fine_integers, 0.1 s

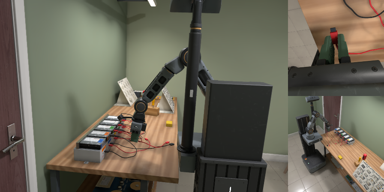R 42 429 139, 1 16 -99, 100 -1 1, 12. Base. Camera -1046 283 598, 98 9 -20, 10 -99 3
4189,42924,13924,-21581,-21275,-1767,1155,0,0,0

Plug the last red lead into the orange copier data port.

4404,48190,11607,-21815,-20946,-1854,0,-2,0,0
